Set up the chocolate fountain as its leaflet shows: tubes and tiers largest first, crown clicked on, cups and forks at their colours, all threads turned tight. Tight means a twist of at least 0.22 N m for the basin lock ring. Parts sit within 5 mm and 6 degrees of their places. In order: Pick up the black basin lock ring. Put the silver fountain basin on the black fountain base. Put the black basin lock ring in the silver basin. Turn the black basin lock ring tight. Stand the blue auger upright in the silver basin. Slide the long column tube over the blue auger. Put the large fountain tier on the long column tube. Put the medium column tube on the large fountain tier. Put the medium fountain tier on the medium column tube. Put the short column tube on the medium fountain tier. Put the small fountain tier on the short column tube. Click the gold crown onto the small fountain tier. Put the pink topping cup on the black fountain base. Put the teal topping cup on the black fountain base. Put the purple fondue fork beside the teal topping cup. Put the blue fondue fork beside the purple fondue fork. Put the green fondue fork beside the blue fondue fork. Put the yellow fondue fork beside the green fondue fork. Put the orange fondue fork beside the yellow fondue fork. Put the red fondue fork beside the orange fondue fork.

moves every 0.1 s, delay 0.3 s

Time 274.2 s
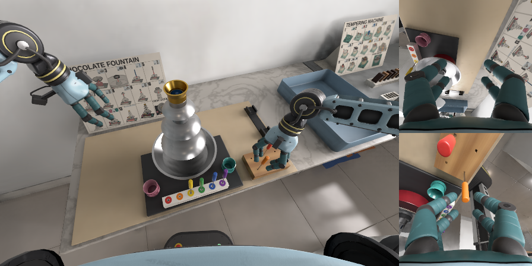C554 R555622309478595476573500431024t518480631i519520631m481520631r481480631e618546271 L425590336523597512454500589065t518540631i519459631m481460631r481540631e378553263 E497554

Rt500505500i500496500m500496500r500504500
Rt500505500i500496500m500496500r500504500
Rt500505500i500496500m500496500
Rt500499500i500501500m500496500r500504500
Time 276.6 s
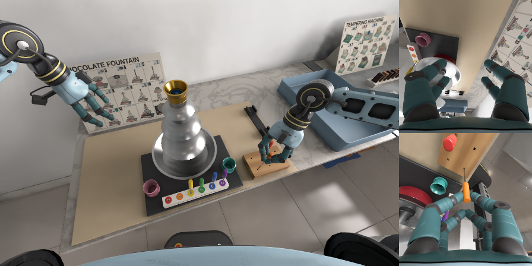C554 R555613309478595477573500431007t518490630i519514630m481505631r481494631e619544268 L425590336523597512454500589065t518540631i519459631m481460631r481540631e378553263 E497554

R460462500e482477525
R447466501
R440469503
R437472501500501500500
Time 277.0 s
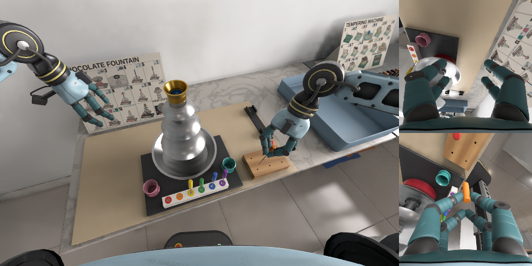C554 R550601309478595477573500431007t518490630i519514630m481505631r481494631e617540271 L425590336523597512454500589065t518540631i519459631m481460631r481540631e378553263 E497554

R436472498500501500500
R437473492e456476531
R438472485e456476526
R441473478500500500500e457476520
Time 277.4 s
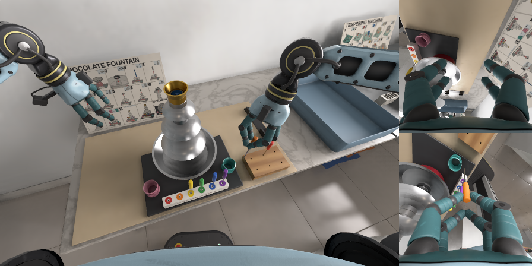C554 R531591310479595477573499431007t518490630i519514630m481505631r481494631e605531284 L425590336523597512454500589065t518540631i519459631m481460631r481540631e378553263 E497554

R443473471e458478516
R446475466e459479512
R448477461e459479509
R449487459499500501500e458482508
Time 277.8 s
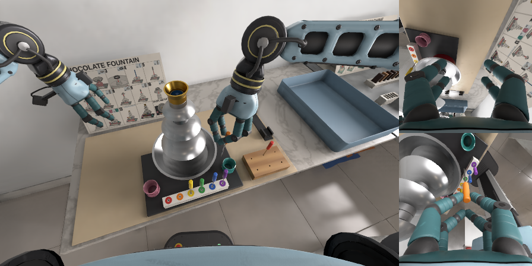C554 R510582306480595477572498431007t518490630i519514630m481505631r481494631e591523291 L425590336523597512454500589065t518540631i519459631m481460631r481540631e378553263 E497554

R450501459
R456521464
R465540474499501500500
R475552483
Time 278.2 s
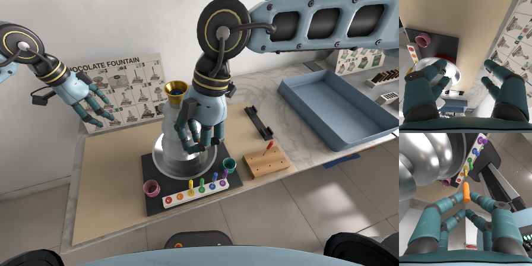C554 R493576294481595477572498431007t518490630i519514630m481505631r481494631e577516294 L425590336523597512454500589065t518540631i519459631m481460631r481540631e378553263 E497554

R483556490
R489551494500500501500
R493543496
R495530497
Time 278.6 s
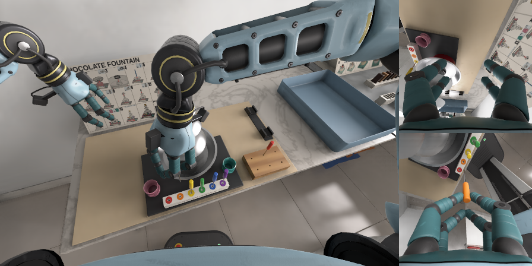C554 R481588286482595476572496431007t518490630i519514630m481505631r481494631e565519298 L425590336523597512454500589065t518540631i519459631m481460631r481540631e379553263 E497554

R498518498
hold
hold
hold
